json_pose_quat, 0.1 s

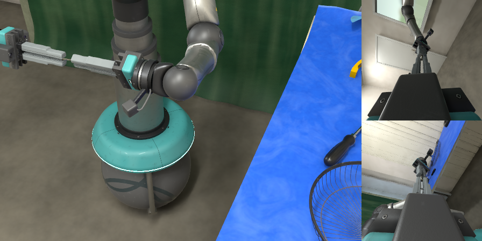R 418 43 209, -1 100 0, 20 0 -98, 6. L 416 90 211, 1 -100 -1, -40 1 -92, 6. Camera 1119 605 823, -68 -28 -68, -36 93 -2
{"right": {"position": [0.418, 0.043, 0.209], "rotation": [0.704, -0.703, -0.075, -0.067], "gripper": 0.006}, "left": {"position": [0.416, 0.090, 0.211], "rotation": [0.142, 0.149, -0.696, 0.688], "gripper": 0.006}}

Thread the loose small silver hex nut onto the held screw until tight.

{"right": {"rotation": [0.702, -0.705, -0.076, -0.069], "gripper": 0.000}, "left": {"position": [0.417, 0.092, 0.212], "rotation": [0.142, 0.149, -0.695, 0.689], "gripper": 0.000}}
